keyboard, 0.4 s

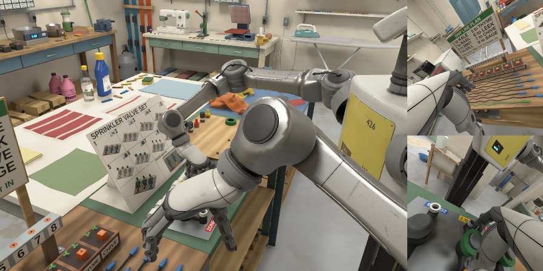R -13 660 932, -1 100 -1, 79 0 -61, 66, tips 12 10 134, 26 91 136, 7 92 136, -11 44 68. L -15 388 382, 0 100 0, 100 0 4, 104, tips 9 10 133, 25 -112 135, 7 -113 135, -11 -113 131. Base. Camera 1567, 0 46 89, 100 -1 0

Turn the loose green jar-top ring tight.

R> d1 q47 x1 ring 0 0 1
